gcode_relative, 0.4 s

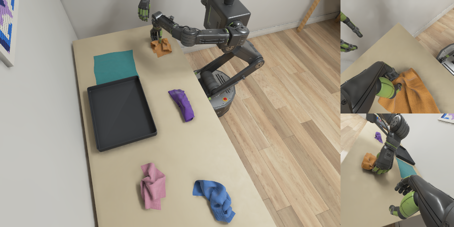R 483 -326 884, 7 16 -98, 50 85 17, 43, tips 15 17 124, 21 76 125, 4 76 125, -12 76 122, -28 78 109. L 445 -138 802, -1 33 -94, 0 94 33, 1, tips 16 -42 122, 21 -58 124, 4 -59 124, -12 -55 122, -28 -57 109. Base. Camera 789 1081 1835, -17 -49 -85, -95 33 0

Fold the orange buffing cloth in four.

T1 G91 G1 X0.0 Y0.0 Z0.0 A0.0 B0.0 C0.0 S43.6
T2 G91 G1 X0.5 Y-2.4 Z-0.3 A-1.4 B-0.1 C0.0 S0.0
T2 M100 (thumb) -0.2 2.0 1.6
T2 M100 (index) -0.4 -1.0 1.0
